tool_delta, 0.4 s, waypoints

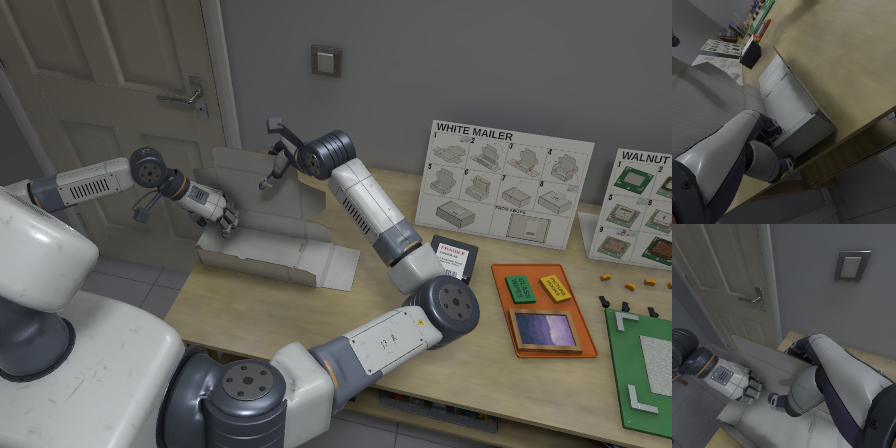R -134 676 787, -64 77 3, 5 -1 100, 50, tips 15 14 124, 21 79 125, 4 79 126, -12 80 122, -27 82 109. L -272 864 800, 5 98 19, -98 1 21, 19, tips 16 -36 123, 21 -70 125, 4 -70 125, -12 -72 121, -27 -70 109. Base. Camera 894, 1 72 69, 100 -2 0

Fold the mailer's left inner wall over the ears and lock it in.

R500500500500500501499t500500500i501501501m500500499r500500500l500500500 L499501497523501505481t502484494i499513497m500508498r500504500l500504500
